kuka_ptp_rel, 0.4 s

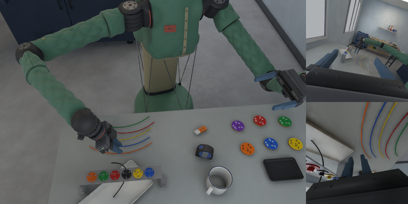R joints 88 74 -84 104 -71 73 -57, 747 -451 90, 15 45 -88, -99 13 -10, 22. L joints 58 22 -20 95 -69 74 -31, 821 65 355, -3 -100 -7, -100 3 8, 110. Torso joints 549. Camera 1207 -436 942, -60 17 -78, 27 96 0

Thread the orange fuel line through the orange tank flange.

R: PTP_REL {A1 -5.34, A2 4.26, A3 1.04, A4 0.04, A5 11.37, A6 -8.33, A7 -2.66}
L: PTP_REL {A1 -0.02, A2 0.01, A3 0.02, A4 -0.07, A5 0.04, A6 0.03, A7 -0.06}
